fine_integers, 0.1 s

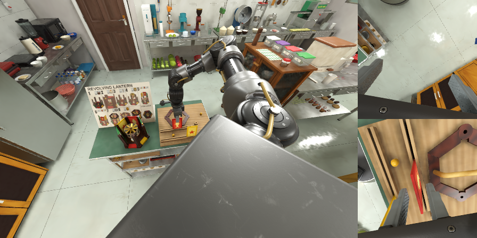R 434 -429 131, -4 3 -100, 77 -64 -5, 30. L 484 409 498, 0 0 -100, 0 100 0, 110. Base. Head -49 51. Camera 100 -58 746, 41 -48 -78, -76 -65 0
43387,-42930,13103,-28042,-13190,335,3011,48359,40896,49828,2,-31413,-2,11000,0,0,0,-8630,8915

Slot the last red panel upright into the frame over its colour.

43302,-42901,12127,-28059,-13183,288,3011,48319,40910,49836,4,-31416,5,11000,-1,1,2,-8624,8915
